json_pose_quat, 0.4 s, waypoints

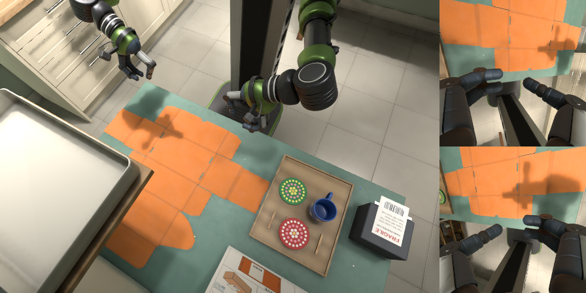R 471 -144 205, 19 34 -92, 7 -94 -33, 30, tips 0 -24 129, 12 23 131, -12 23 131. L 471 186 207, 19 -34 -92, -7 -94 34, 30, tips 0 24 129, 12 -23 130, -12 -23 130. Base. Camera 765 316 753, -33 -23 -91, -48 88 -5
{"right": {"position": [0.471, -0.144, 0.205], "rotation": [0.171, -0.980, -0.019, -0.103], "gripper": 0.030, "thumb": [0.000, -0.024, 0.129], "index": [0.012, 0.023, 0.131], "middle": [-0.012, 0.023, 0.131]}, "left": {"position": [0.471, 0.186, 0.207], "rotation": [0.174, 0.979, -0.020, 0.102], "gripper": 0.030, "thumb": [0.000, 0.024, 0.129], "index": [0.012, -0.023, 0.130], "middle": [-0.012, -0.023, 0.130]}, "base": [0.000, 0.000, 0.000]}

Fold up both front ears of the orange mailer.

{"right": {"position": [0.471, -0.145, 0.103], "rotation": [0.171, -0.980, -0.019, -0.102], "index": [0.012, 0.023, 0.130], "middle": [-0.012, 0.023, 0.130]}, "left": {"position": [0.470, 0.185, 0.105], "middle": [-0.012, -0.022, 0.130]}}
